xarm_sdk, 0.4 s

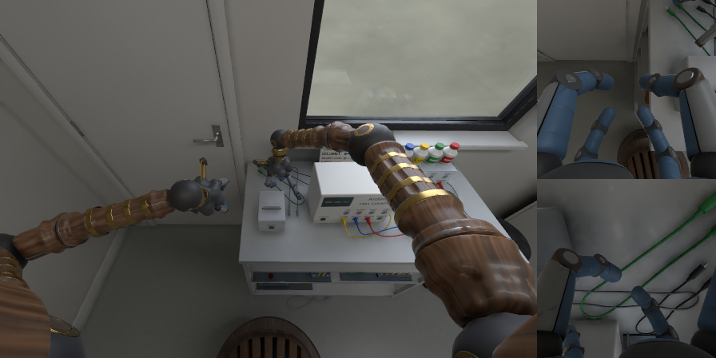R 806 -46 881, -1 0 -100, 68 -73 -1, 26, tips 0 -23 163, 146 0 157, 0 23 163, -143 0 160. L 595 211 1066, 58 0 -82, 58 -70 41, 57, tips 0 38 179, 38 0 179, 0 -38 179, -38 0 179. Base. Head 0 50. Camera 115 2 1744, 64 0 -77, 0 -100 0
right.set_servo_cartesian([805.7, -46.2, 880.8, -179.7, 0.5, 43.2])
right.set_gripper_position(114)
right.move_thumb(0.0, -22.6, 163.2)
right.move_index(145.8, 0.0, 157.4)
right.move_middle(0.0, 23.2, 162.9)
right.move_ring(-143.4, 0.1, 159.9)
left.set_servo_cartesian([594.6, 211.5, 1065.5, 153.3, -24.0, 51.0])
left.set_gripper_position(247)
left.move_thumb(0.0, 38.1, 179.0)
left.move_index(37.5, -0.2, 178.7)
left.move_middle(-0.3, -38.3, 178.7)
left.move_ring(-37.7, -0.2, 178.7)
base.move(0.0, 0.0, 0.0)
head.move(0.1, 50.1)

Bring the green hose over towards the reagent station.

right.set_servo_cartesian([805.5, -47.9, 826.6, -180.1, 0.2, 43.3])
right.set_gripper_position(116)
right.move_thumb(0.0, -22.5, 163.2)
right.move_index(145.6, 0.0, 157.6)
right.move_ring(-147.3, 0.1, 156.0)
left.set_servo_cartesian([594.6, 211.6, 1065.5, 153.3, -24.0, 51.0])
left.set_gripper_position(246)
left.move_thumb(0.0, 38.0, 179.0)
left.move_index(37.5, -0.3, 178.7)
left.move_middle(-0.3, -38.0, 178.7)
left.move_ring(-37.4, -0.2, 178.6)
